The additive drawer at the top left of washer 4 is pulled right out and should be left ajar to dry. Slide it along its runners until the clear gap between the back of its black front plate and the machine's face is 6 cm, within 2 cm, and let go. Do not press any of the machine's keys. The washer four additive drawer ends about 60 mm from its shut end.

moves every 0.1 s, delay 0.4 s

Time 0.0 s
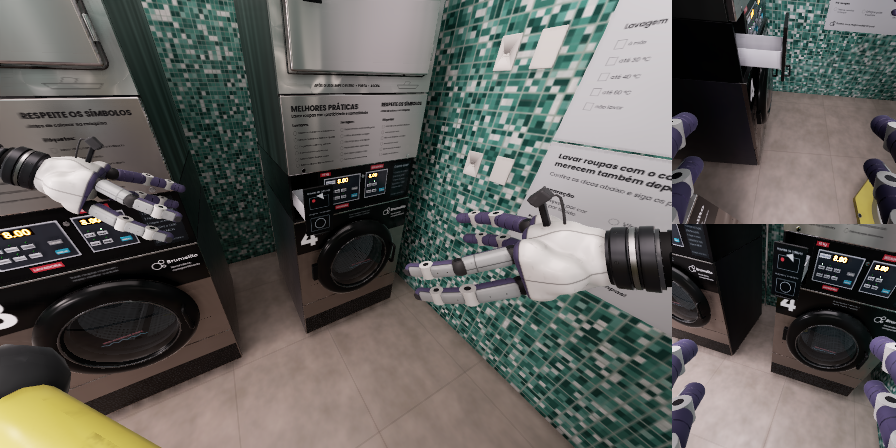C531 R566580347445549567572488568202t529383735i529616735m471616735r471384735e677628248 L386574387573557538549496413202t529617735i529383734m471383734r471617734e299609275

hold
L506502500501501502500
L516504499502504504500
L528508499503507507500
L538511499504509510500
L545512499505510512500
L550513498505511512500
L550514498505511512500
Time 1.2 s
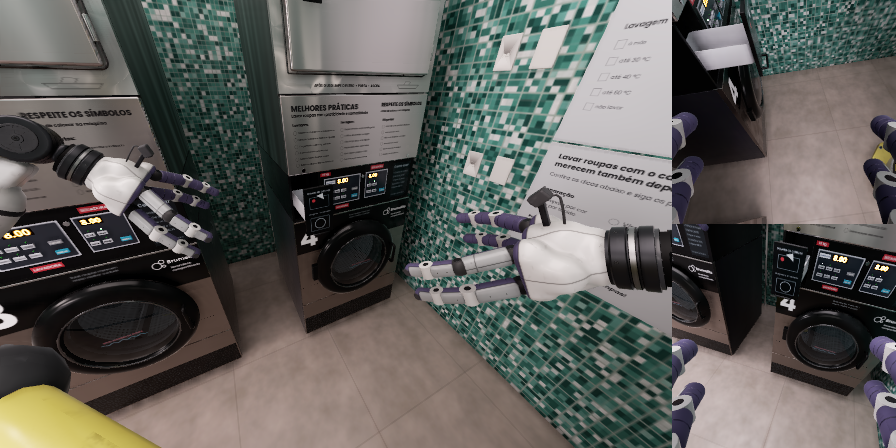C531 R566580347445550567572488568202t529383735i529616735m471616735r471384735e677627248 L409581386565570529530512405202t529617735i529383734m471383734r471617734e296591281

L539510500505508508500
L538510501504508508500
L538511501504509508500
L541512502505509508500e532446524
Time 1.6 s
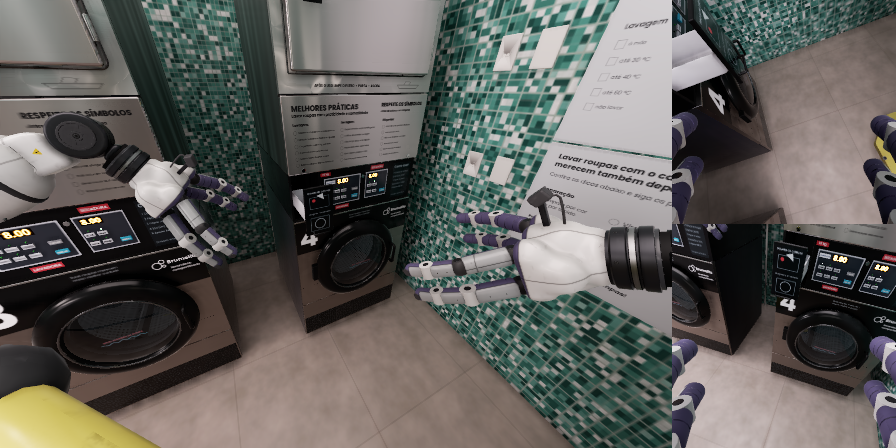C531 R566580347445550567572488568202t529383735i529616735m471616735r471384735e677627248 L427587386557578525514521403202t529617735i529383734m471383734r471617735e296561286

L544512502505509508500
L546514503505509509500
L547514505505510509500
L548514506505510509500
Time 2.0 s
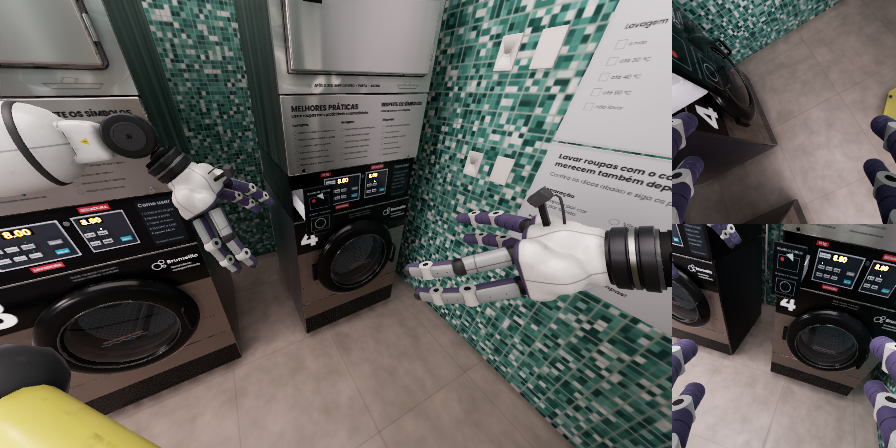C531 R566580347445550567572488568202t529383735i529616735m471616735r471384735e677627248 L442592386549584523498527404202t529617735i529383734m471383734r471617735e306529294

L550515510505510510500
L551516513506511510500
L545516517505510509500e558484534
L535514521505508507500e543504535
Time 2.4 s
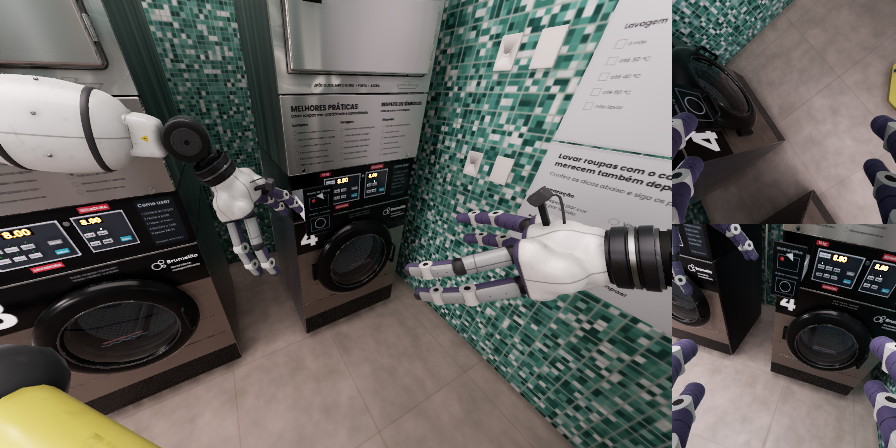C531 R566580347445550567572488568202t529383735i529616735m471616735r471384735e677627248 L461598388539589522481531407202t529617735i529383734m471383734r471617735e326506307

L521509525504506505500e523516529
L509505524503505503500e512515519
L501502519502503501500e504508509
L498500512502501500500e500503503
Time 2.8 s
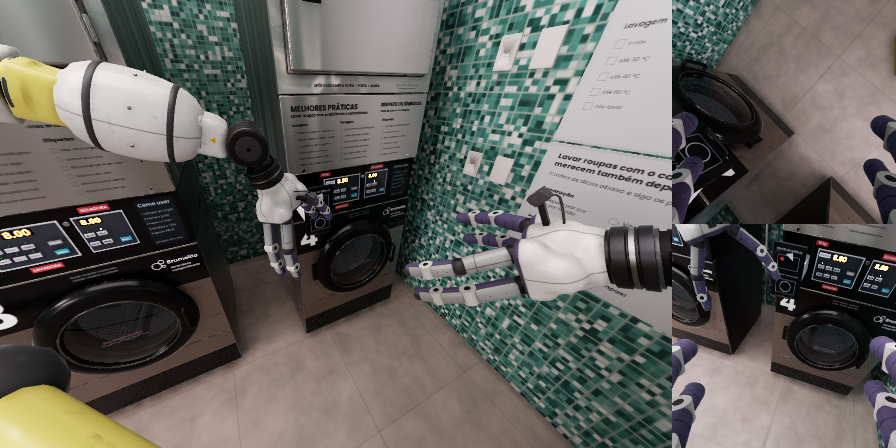C531 R566580347445550567572488568202t529383735i529616735m471616735r471384735e677627248 L478605393529593522464532412202t529617735i529383735m471383734r471617735e353493322

L498500506502500500500e498501500
L499500502
hold
hold
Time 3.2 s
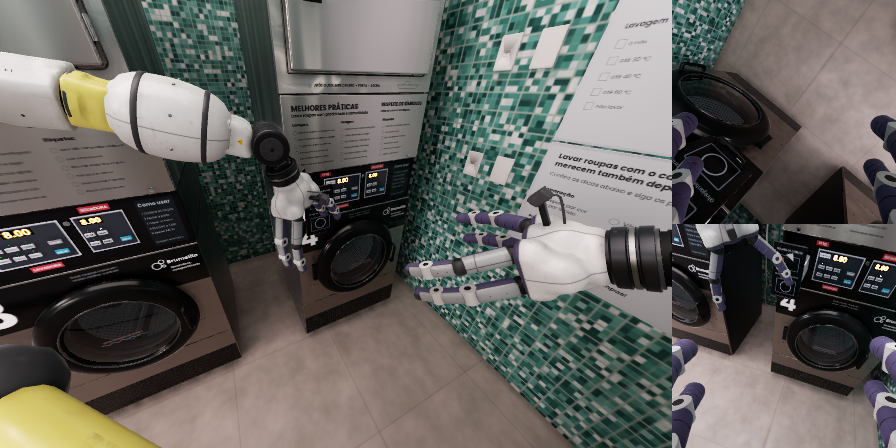C531 R566580347445550567572488568202t529383735i529616735m471616735r471384735e677627248 L483608403524594523455532416202t529617735i529383734m471383734r471617735e362497331

L497499506
L494500512501500500500
L491500519
L489501523
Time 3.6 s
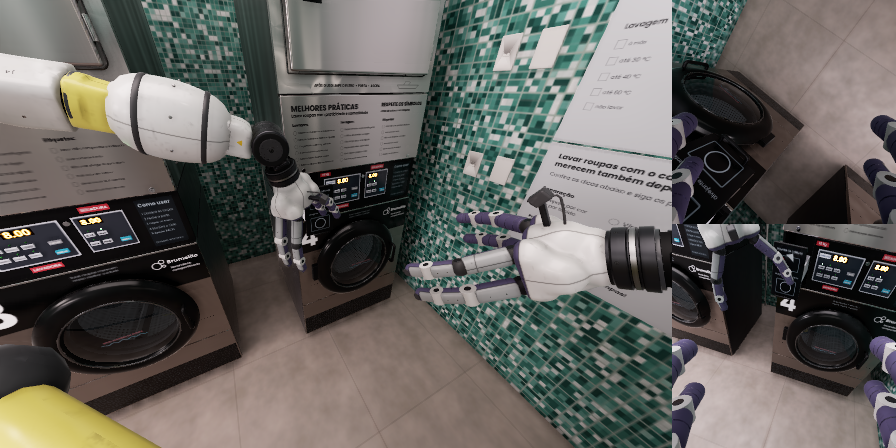C531 R566580347445549567572488568202t529383735i529616735m471616735r471384735e677628248 L483608404524594524455533417202t529617735i529383734m471383734r471617735e362498331

L487500527
L485501530
L484501531m500497499
L486501530m500496499
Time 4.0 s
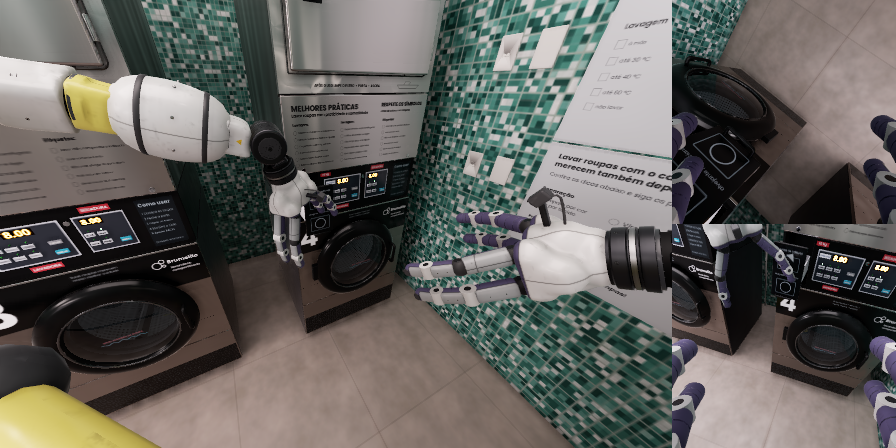C531 R566580347445549567572488568202t529383735i529616735m471616735r471384735e677628248 L480607409524594525455533417202t529617735i529383734m471384735r471617735e361499332

L488501525500498500500
L490501520m500495498
L493500515
L495500510m500495498
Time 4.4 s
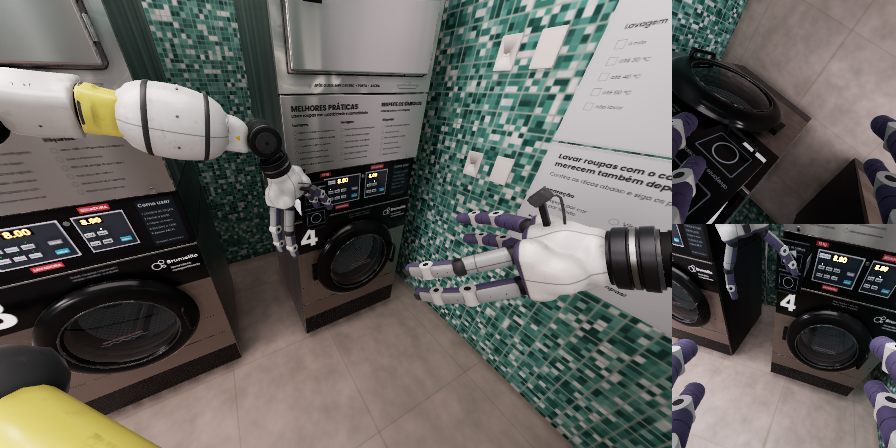C531 R566580347445549567572488568202t529383735i529616735m471616735r471384735e677627248 L474607421525594524454533418202t529617735i529383734m471386735r471617735e359503334

L498500506m500495498
L499500503m500494498
hold
Lm500494497
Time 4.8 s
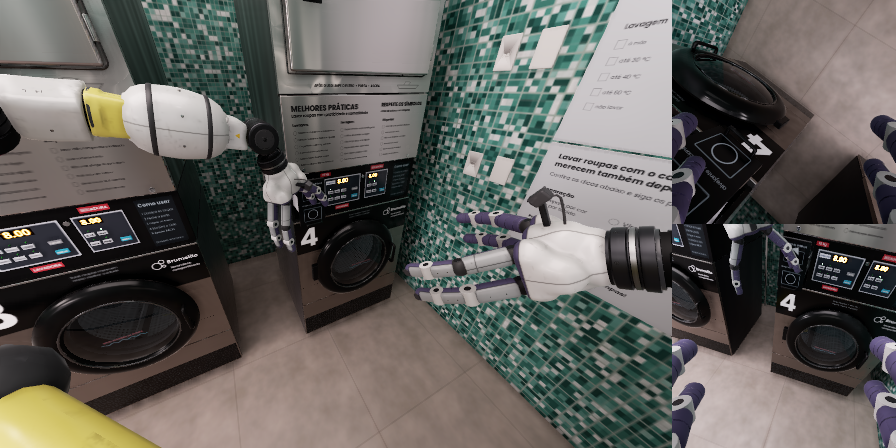C531 R566580347445549567572488568202t529383735i529616735m471616735r471384735e677627248 L471608428525594524454533418202t529617735i529383734m471385735r471617735e359506336

L500499499
L503499492m500494497
L506499482
L507500471m500499500
L504500463m500503502e488493488
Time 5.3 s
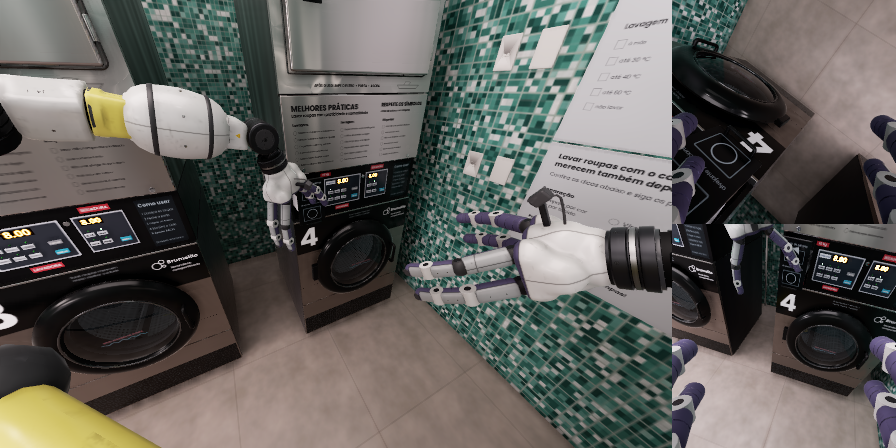C531 R566580347445549567572488568202t529383735i529616735m471616735r471384735e677628248 L470608429524594524454533418202t529617735i529383734m471384735r471617735e360506336

L497500458m500504502e481495485
L491500457e477497483
L488500460
L486500467
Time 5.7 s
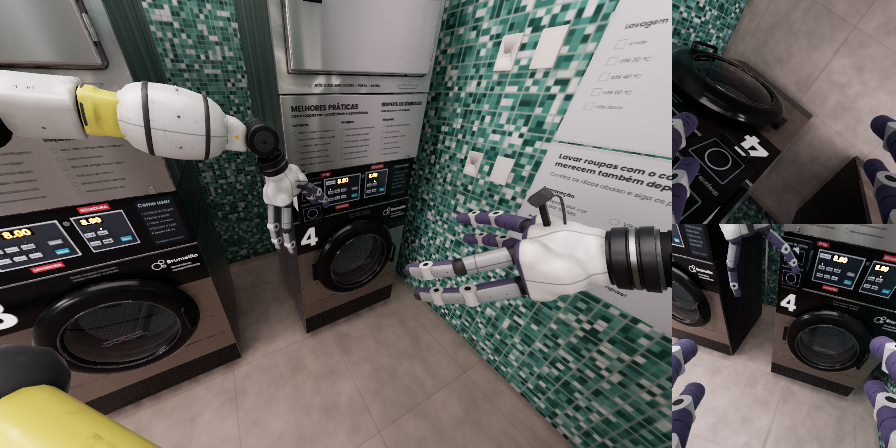C531 R566580347445549567572488568202t529383735i529616735m471616735r471384735e677628248 L472608424524594525455534417202t529617735i529383734m471379732r471617735e358504334

L487500476
L491500483
L496501492
L499501498
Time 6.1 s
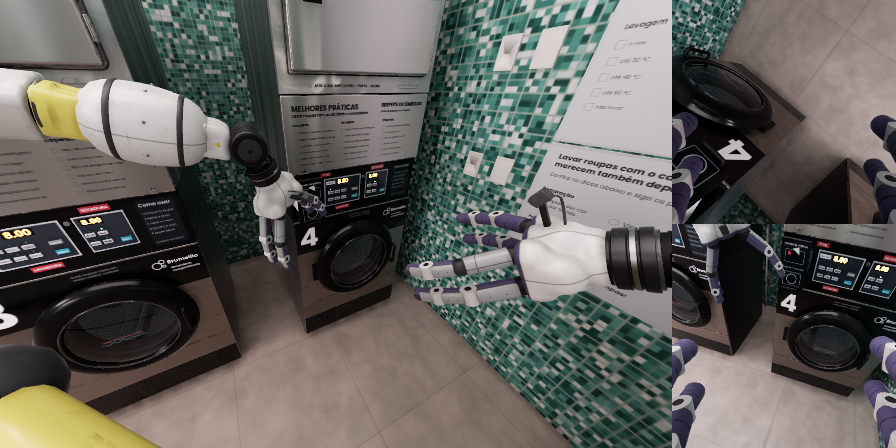C531 R566580347444549567572488568202t529383735i529616735m471616735r471384735e677628248 L470608405524593527456535418202t529617735i529383735m471382734r471617735e349501326

hold
hold
hold
hold
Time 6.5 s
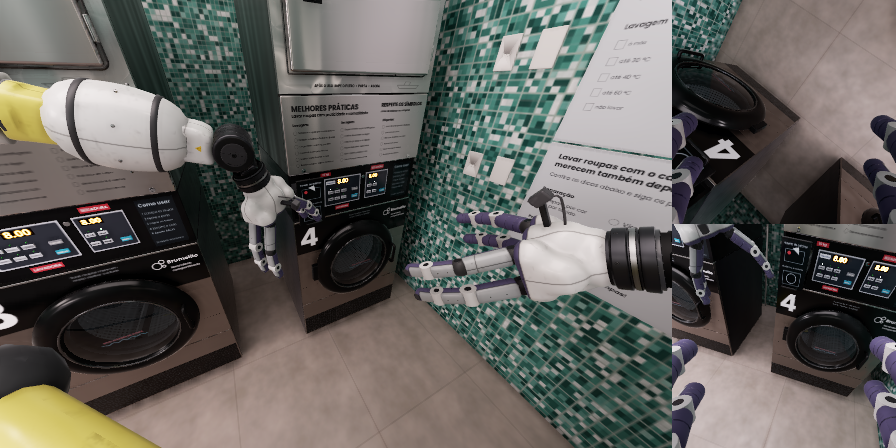C531 R566580347445549567572488568202t529383735i529616735m471616735r471384735e677628248 L466608397525593526455535418202t529617735i529383734m471382734r471617735e343502322

hold
hold
hold
hold
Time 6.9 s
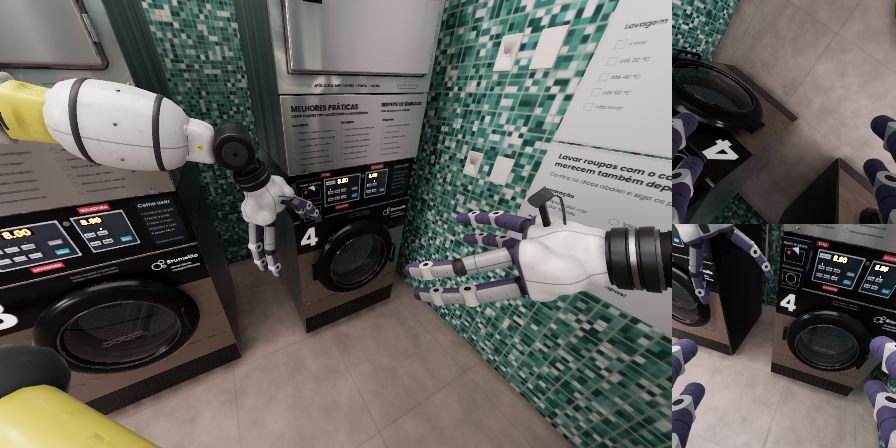C531 R566580347445549567572488568202t529383735i529616735m471616735r471384735e677628248 L466608397524594525455534417202t529617735i529383734m471382734r471617735e344502322

hold
hold
hold
hold
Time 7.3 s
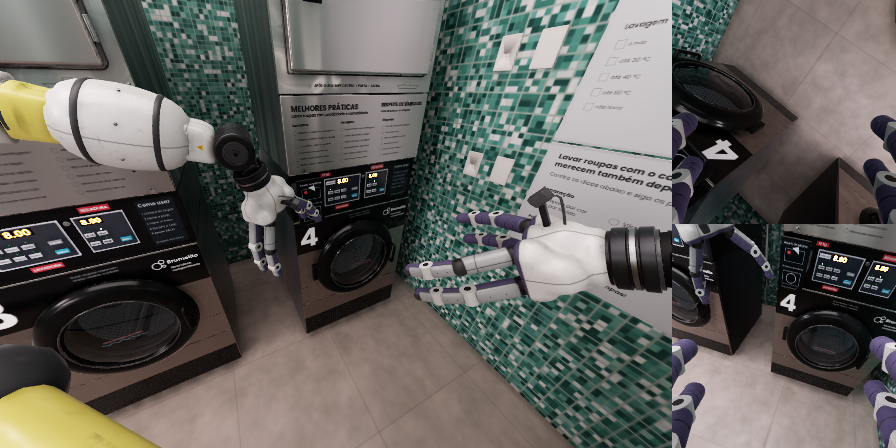C531 R566580347445549567572488568202t529383735i529616735m471616735r471384735e677628248 L466608397524594525455534417202t529617735i529383734m471382734r471617735e344502322

hold
hold
hold
hold
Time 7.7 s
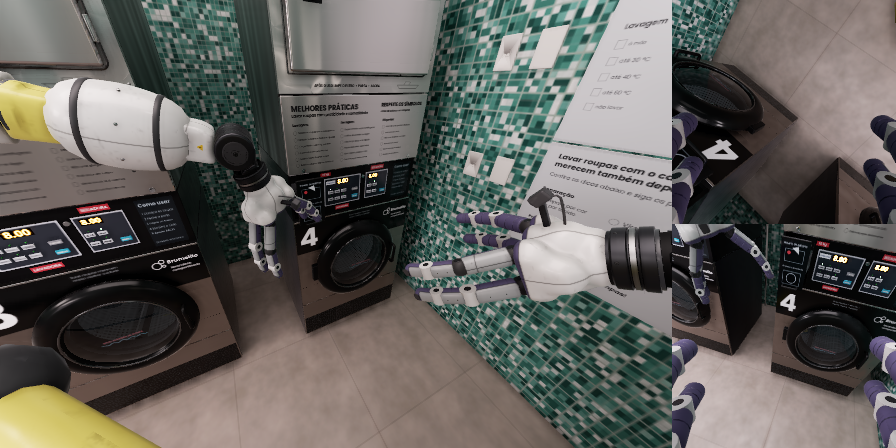C531 R566580347445549567572488568202t529383735i529616735m471616735r471384735e677628248 L466608397524594525455534417202t529617735i529383734m471382734r471617735e344502322

done
